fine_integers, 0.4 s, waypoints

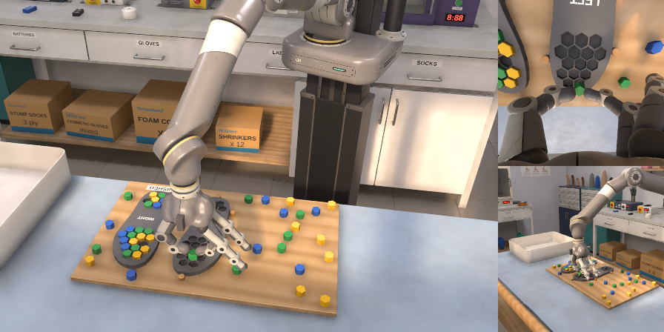R 735 7 63, -2 4 -100, -37 93 5, 12, tips 0 -21 158, 30 115 165, 0 14 161, -30 115 165. Base. Camera 1385 535 862, -71 -42 -56, -52 86 1
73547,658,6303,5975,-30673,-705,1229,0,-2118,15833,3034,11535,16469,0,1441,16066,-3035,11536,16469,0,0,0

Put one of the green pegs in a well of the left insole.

73977,601,5802,5924,-30773,-731,0,0,-1979,15751,3034,11525,16478,0,1103,15899,-3034,11526,16478,13,0,-1
